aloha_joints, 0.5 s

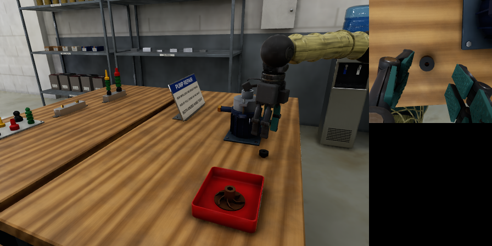R joints 124 57 71 122 -72 -90 -105, 605 -244 100, 5 -3 -100, -24 -97 1, 55. Torso joints 426. Camera 491 471 390, 46 -81 -36, -88 -48 -3
[2.171, 1.003, 1.244, 2.121, -1.262, -1.571, -1.833, 0.50, 0.426]

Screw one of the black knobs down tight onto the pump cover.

[2.137, 1.002, 1.211, 2.135, -1.264, -1.527, -1.793, 0.50, 0.426]
